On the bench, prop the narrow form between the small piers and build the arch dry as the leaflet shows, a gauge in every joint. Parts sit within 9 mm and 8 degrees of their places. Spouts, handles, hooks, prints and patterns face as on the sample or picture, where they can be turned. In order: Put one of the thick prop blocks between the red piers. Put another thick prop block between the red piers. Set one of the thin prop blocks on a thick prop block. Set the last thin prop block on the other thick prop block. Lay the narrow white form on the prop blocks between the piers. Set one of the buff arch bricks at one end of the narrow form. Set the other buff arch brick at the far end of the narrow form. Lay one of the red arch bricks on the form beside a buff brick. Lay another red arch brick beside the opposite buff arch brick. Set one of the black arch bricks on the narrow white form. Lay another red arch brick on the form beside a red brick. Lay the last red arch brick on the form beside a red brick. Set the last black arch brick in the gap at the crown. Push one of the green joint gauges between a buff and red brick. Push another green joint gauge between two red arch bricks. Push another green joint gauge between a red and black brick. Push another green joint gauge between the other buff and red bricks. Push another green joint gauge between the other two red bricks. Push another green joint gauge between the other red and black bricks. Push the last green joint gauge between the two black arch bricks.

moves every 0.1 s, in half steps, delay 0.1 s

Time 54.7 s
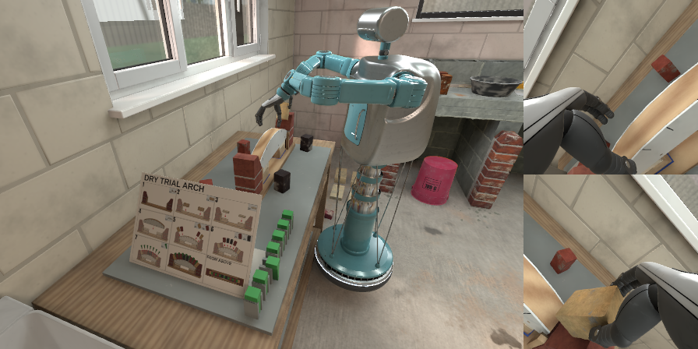C531 R531613617501600502406500535050t515513624i521578626m505578626e592557670 L509609541494598481596500472071t515496625i521410625m504410626e555557472

L502498500
hold
hold
hold
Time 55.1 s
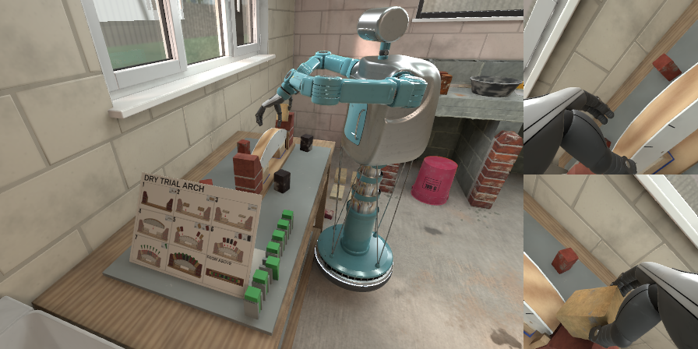C531 R531613617500600501406500535050t515513624i521578626m505578626e593557671 L510609540495598481596500472071t515496625i521410625m504410626e556557472

R499508496
R499520492498500502500
R498534488494500503500
R500540486493500505500
